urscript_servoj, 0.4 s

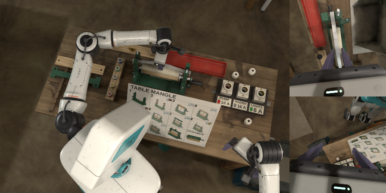R joints 128 60 -97 103 -65 110 -133, 393 -310 1150, 0 0 -100, 0 100 0, 128. L joints 101 37 -99 80 -81 89 -17, 538 221 975, -1 0 -100, -87 -50 1, 30. Torso joints 368. Base. Camera 94 -146 2214, 21 24 -95, 70 -71 -3
servoj([2.2271, 1.0436, -1.6917, 1.7964, -1.1359, 1.9267, -2.3296]) # right
rq_move(0) # right
servoj([1.7584, 0.6405, -1.7341, 1.4038, -1.4111, 1.5539, -0.2983]) # left
rq_move(195) # left
set_torso([0.368])
set_base([0.000, 0.000, 0.0000])

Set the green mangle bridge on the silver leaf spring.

servoj([1.7669, 0.6397, -1.7301, 1.4018, -1.4059, 1.5642, -0.2989]) # left
rq_move(199) # left
set_base([0.000, 0.000, -0.0002])
